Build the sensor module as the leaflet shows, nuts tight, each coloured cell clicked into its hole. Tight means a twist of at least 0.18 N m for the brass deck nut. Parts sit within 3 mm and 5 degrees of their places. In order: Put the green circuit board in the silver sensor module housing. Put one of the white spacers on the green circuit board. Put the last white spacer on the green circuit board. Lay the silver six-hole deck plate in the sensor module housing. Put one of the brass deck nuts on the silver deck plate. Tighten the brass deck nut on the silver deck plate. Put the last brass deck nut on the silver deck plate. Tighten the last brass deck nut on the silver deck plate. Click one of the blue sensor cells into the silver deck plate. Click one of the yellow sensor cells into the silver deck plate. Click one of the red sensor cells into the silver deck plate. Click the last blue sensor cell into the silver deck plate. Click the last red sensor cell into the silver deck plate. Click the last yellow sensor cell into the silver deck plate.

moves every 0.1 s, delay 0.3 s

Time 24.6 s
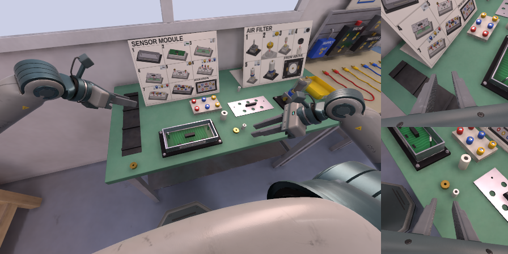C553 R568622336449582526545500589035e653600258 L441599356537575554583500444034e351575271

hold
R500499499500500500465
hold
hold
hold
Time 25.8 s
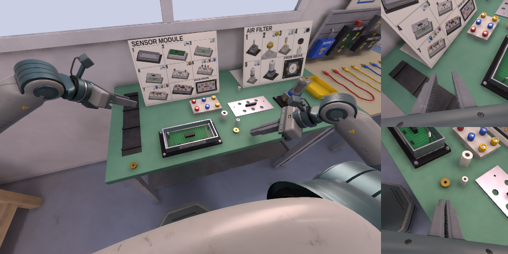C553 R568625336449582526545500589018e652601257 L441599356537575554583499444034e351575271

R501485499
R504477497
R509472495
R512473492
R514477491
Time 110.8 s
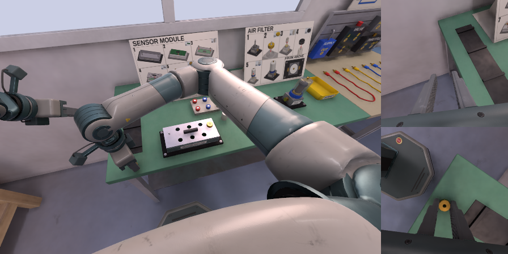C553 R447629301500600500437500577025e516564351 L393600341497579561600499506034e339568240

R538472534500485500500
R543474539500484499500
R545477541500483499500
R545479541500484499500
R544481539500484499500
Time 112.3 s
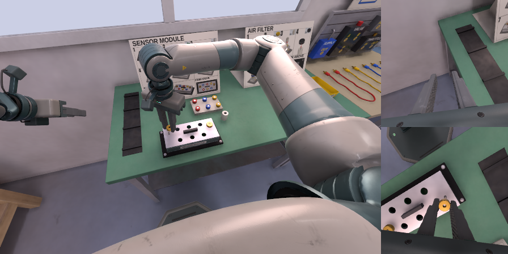C553 R480612332500600499409501541025e560554360 L392600341497579561600499506034e339568239

R499500495
R497502491
R497504492
R499506495
R501507498
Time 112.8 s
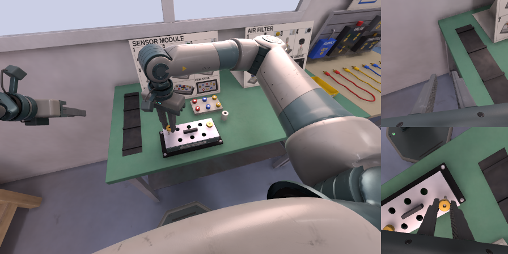C553 R480612332500600500409500541025e559554360 L392600341497579561600499506034e339568239

R501507499
R501507499
R501507499
R501505499
hold
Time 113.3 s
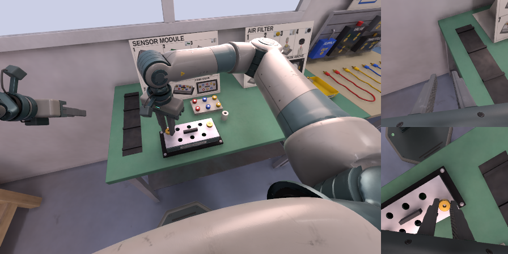C553 R479615330500600500409500541025e557556360 L392600341497579561600499506034e339568239

hold
R501500499500522501500
R501500499500544501500
R501500499500560501500e502502500
R501500499500564501500
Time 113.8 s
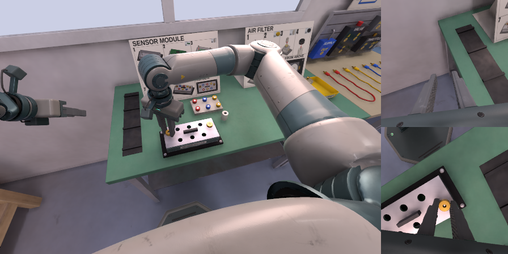C553 R479617330500600500409500542025e558558360 L392600341497579561600499506034e339568239

R501500499500565500500
R501500499500566500500
R501500499500566500500
R501500499500566501500e501500500
R501500498500565501500
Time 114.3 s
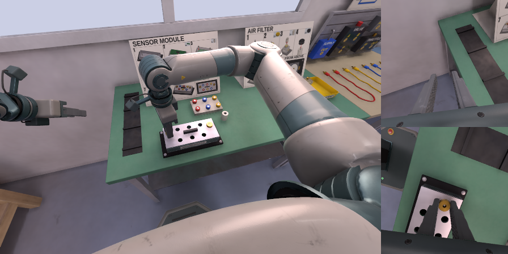C553 R479617330500600500465500594025e558558360 L392601341497579561600499506034e339568239

R501500498500565501500
R501500498500566500500
R501500498499566500500
R501500498499566500500
R501500498499565501500
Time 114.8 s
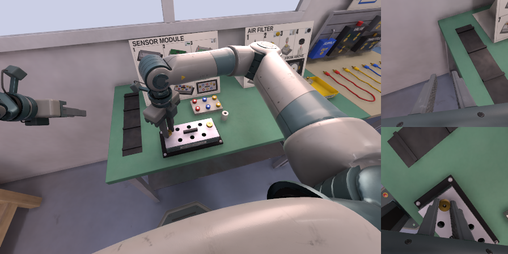C553 R479617330500600501559500581025e558558360 L392600341497579561600499506034e339568239

R501500498500565501500
R501500498500565500500
R501500499500566500500
R501500499499562500500e501502500
R501500499499544501500
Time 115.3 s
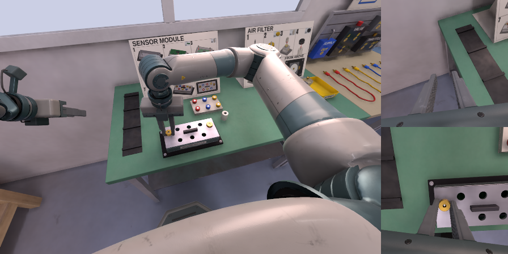C553 R479617330499600501599501486024e557560360 L392600341497579561600499506034e339568239

R501500499500523500500
hold
hold
hold
R501500499500500500514
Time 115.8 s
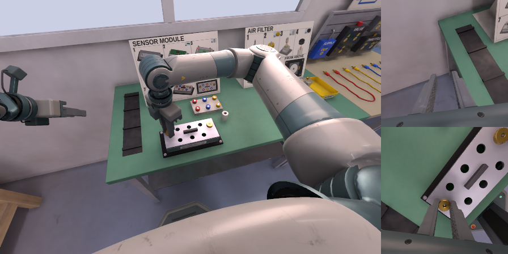C553 R479617330500600500568500427024e557560360 L392601341497579561600499506034e339568239

R501500499500500500508
R501499499500496501500
R501499499500478501500
R501499499500457500500
R501499499500442500500
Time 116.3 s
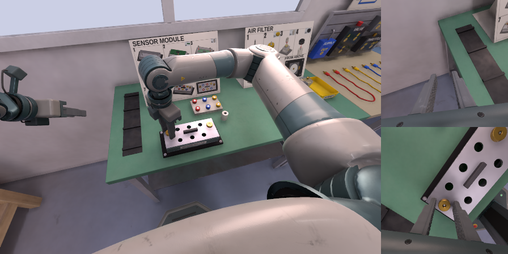C553 R479618330500600500568500426032e557560360 L392601341497579561600499506034e339568239

R501499499500436500500
R501499499500435500500
R502499500501434500500
R502499500501435500500
R501499499500435500500
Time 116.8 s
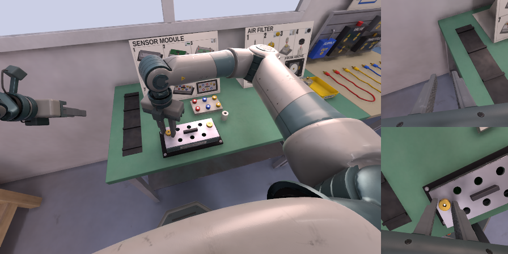C553 R479618329500600500597500477032e558560360 L392601341497579561600499506034e339568239

R501499499500435500500e500497500
R501499499500434500500
R502499500500434500500
R502499500500435500500
R501499500500435500500
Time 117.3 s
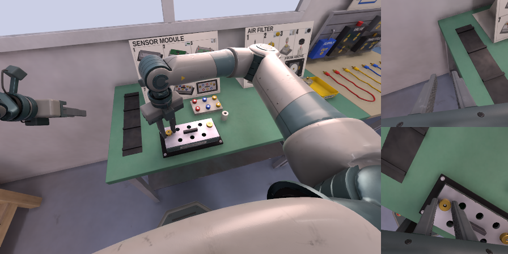C553 R479618329500600500566500575032e557559360 L392601341497579561600499506034e339568239

R501499499500435500500
R501499499500435500500
R501499499500435500500e502496501
R501499499500434500500
R501499500500434500500
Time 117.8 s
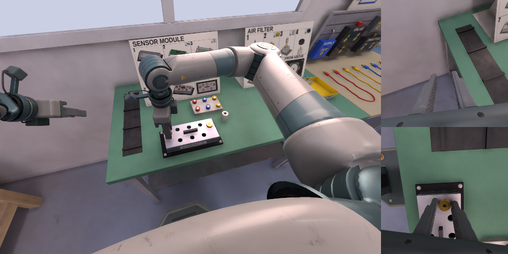C553 R479618330500600500474500597032e558559360 L392601341497579561600499506034e339568239

R501498500500435500500
R501499500500435500500
R501499499500435500500
R501499499500435500500
R501499499500435500500e500497500
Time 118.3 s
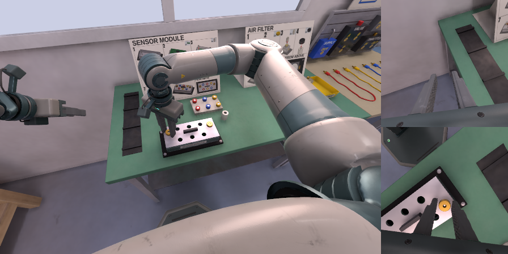C553 R479617330500600500405500532032e558557360 L392600341497579561600499506034e339568239

R501499499500434500500
R501499500501434500500
R501499499501438500500
R501499499500457500500
R501499499500478500500
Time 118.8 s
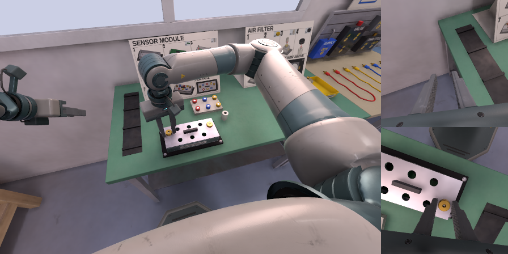C553 R479617330500600500421500439032e558556360 L392600341497579561600499506034e339568239

hold
R501500500500498500468
hold
R501499499
hold
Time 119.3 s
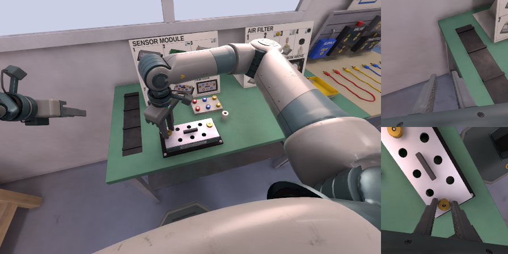C553 R479617330500600500458500409032e558556360 L392600341497579561600499506034e339568239

R501499499500504500500
R501499499500522501500
R501499499500543501500
R501499499500558501500
R501499499500564500500
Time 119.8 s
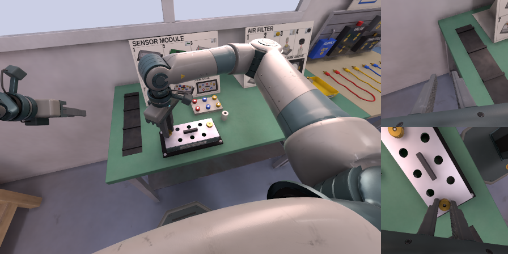C553 R479617330500600500452500412024e558556360 L392600341497579561600499506034e339568239

R501499499500565500500e499500500
R501499499499565501500
R501499499500565501500
R501499499500566501500
R501499499500566500500
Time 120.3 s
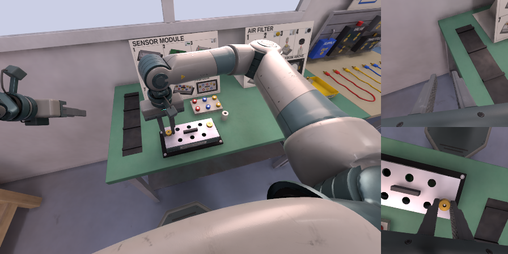C553 R479617330500600501403500475024e557557360 L392601341497579561600499506034e339568239

R501499499500566501500e501501500
R501499498500565501500
R501499498500565501500
R501499498500565501500
R501499498500565501500
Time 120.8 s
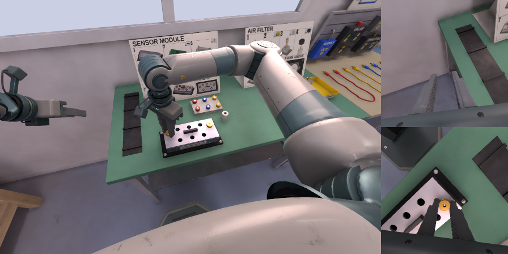C553 R479617330500600500433500574024e558558360 L392601341497579561600499506034e339568239

R501499498500565501500
R501499498500565501500e501501500
R501499498499566500500
R501500498499566500500
R501499498499566500500
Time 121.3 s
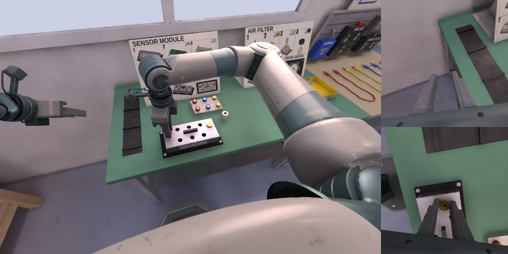C553 R479617330500600501524500597024e558559360 L392601341497579561600499506034e339568239

R501499499500565501500
R501499499500565501500
R501499499500565501500e501500500
R501500499500565500500
R501500499500565500500
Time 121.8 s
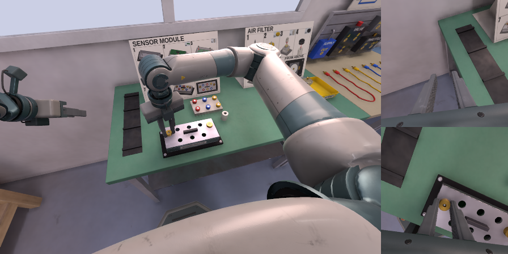C553 R479617330500600500590500543024e557559360 L392601341497579561600499506034e339568239

R501500499500566500500
R501500499500562501500
R501499499500544501500
hold
hold
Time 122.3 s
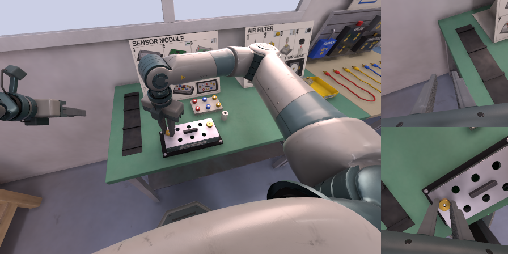C553 R479617330500600501581500441024e557559360 L392600341497579561600499506034e339568239

hold
hold
R501499499500500500515
R501499499500500500508
R501499499500497500500
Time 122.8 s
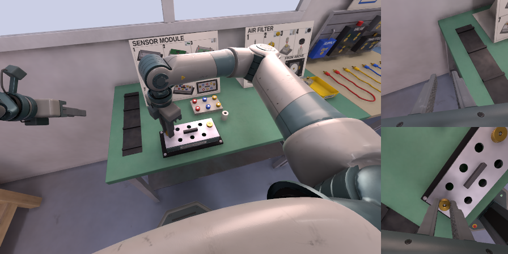C553 R479617330500600500568501427024e557560360 L392600341497579561600499506034e339568239

R501500499500479500500
R501500499500458500500
R501499499500442500500
R501499499500436500500
R501499499500435500500
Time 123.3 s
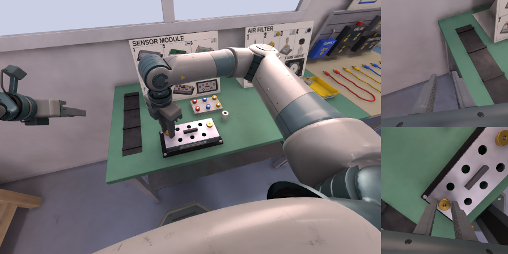C553 R479617329500600500582500443032e557560360 L392600341497579561600499506034e339568239

R501499500500435500500e500497500
R501499500500435500500
R502499500500434500500
R502500499500434500500
R502500499500435501500
